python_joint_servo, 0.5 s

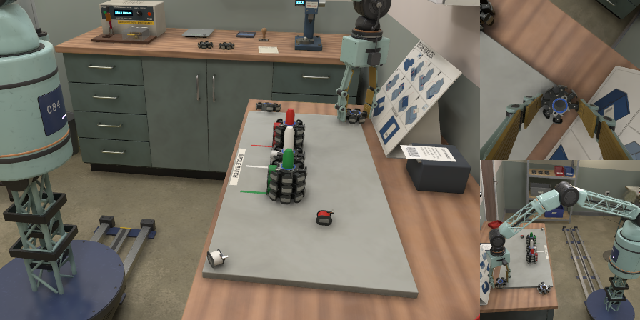R joints -14 70 57 0 53 -104, 1027 253 891, 0 0 -100, 88 47 0, 86. Torso joints 262. Base. Camera 806 -1071 1384, -10 88 -46, 99 12 1
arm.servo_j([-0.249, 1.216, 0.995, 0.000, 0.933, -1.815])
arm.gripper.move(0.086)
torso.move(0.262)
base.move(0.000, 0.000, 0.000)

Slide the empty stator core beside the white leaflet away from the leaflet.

arm.servo_j([-0.246, 1.183, 1.041, 0.000, 0.919, -1.817])
arm.gripper.move(0.076)
